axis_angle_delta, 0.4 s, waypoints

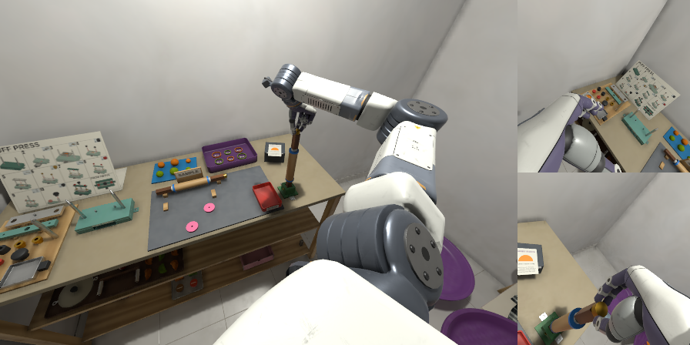R 422 -648 358, 0 0 -100, -13 -99 0, 18, tips 11 29 124, 25 61 125, 7 64 125, -10 43 56, -22 42 51. L 540 297 466, 39 -71 -58, -79 -58 18, 96, tips 15 12 123, 21 -106 124, 4 -106 125, -13 -107 122, -28 -104 102. Base. Head -49 42. Camera 105 -62 724, 49 -56 -67, -75 -66 0

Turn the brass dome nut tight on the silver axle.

right position: 0.0 0.0 0.0; rotation: 0.00 0.00 1.00 19.9; gripper: 3.3; thumb: 0.3 -0.6 0.0; index: -0.1 1.0 0.0; middle: 0.0 0.5 0.0; ring: 0.0 -0.1 0.4; little: 0.0 -0.1 0.3
left position: 0.0 0.0 0.0
base: 0.0 0.0 0.0
